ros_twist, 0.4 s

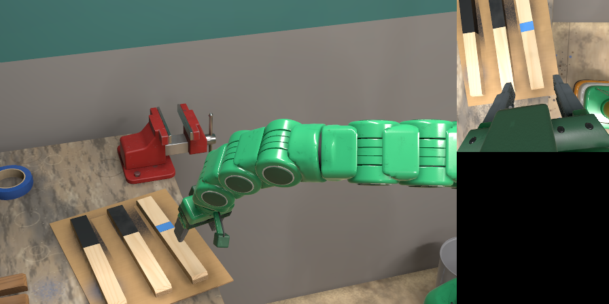R 638 -254 1023, 10 -43 -90, -98 -21 -1, 66. Camera 923 836 2012, -25 -78 -58, -96 29 2

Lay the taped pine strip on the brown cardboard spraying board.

finished: true
